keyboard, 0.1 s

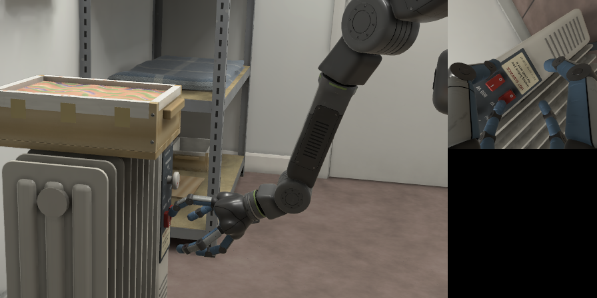R -49 505 1202, -83 50 25, -13 26 -96, 94, tips 0 -55 147, 55 0 147, 0 55 147, -54 0 147. Camera 898, 1 26 97, 100 -5 0

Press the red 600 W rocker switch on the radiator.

> a1 r1 w1
